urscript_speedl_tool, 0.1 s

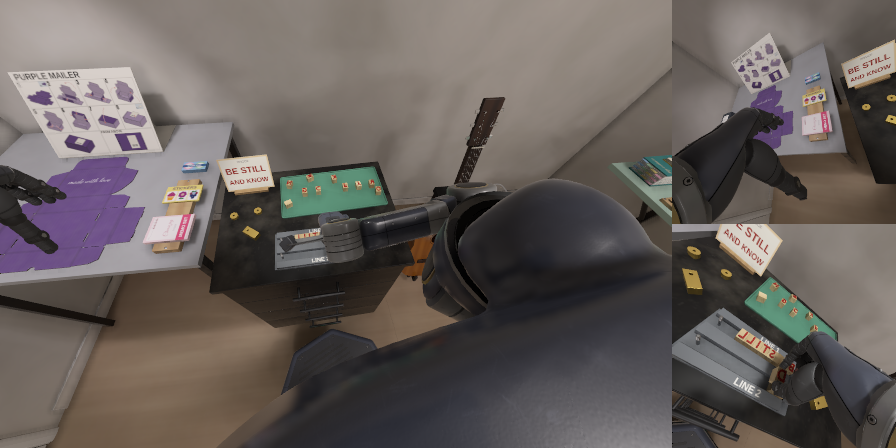R -21 554 301, 0 100 0, -15 0 99, 10, tips 15 28 124, 15 63 126, 7 44 66, -10 41 59, -22 41 53. L -470 307 207, 0 100 0, 51 0 -86, 96, tips 15 12 123, 21 -106 124, 4 -106 125, -13 -107 122, -28 -104 102. Base. Head -31 57. Camera 1448, 0 84 54, 100 0 0

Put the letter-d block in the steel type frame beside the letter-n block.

speedl(in_tool([0.009, -0.017, 0.012, -0.02, -0.01, 0.05]), a=5) # right
rq_move(255) # right
set_thumb([0.000, 0.000, 0.000]) # right
set_index([0.000, 0.000, 0.000]) # right
set_middle([0.000, 0.000, 0.000]) # right
set_ring([0.000, 0.000, 0.000]) # right
set_little([0.000, 0.000, 0.000]) # right
speedl(in_tool([0.000, 0.000, 0.000, 0.00, 0.00, 0.00]), a=5) # left
rq_move(0) # left
set_thumb([0.000, 0.000, 0.000]) # left
set_index([0.000, 0.000, 0.000]) # left
set_middle([0.000, 0.000, 0.000]) # left
set_ring([0.000, 0.000, 0.000]) # left
set_little([0.000, 0.000, 0.000]) # left
set_base([0.000, 0.000, 0.00])
set_head([0.00, 0.00])
